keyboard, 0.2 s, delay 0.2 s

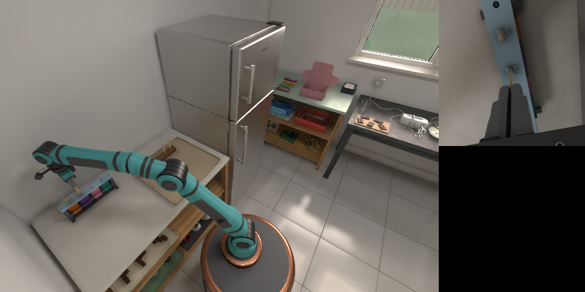R -748 851 649, 0 100 0, -82 1 58, 2. Base. Camera 1835, 0 67 74, 100 0 0

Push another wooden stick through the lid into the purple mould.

> f14 s1 x2
